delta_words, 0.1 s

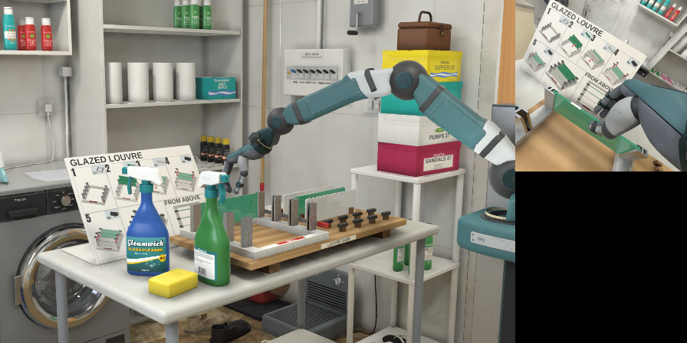R -70 349 1773, -20 96 -19, -73 -2 68, 19, tips 15 30 124, 22 63 125, 4 63 125. Base. Camera 520, 0 17 99, 100 -1 0

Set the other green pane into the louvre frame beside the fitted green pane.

R right 24 up 3 near 22 tipnear 2 cw 2 tipleft 3 close 1t500500500i500501500m500500500 B500500500
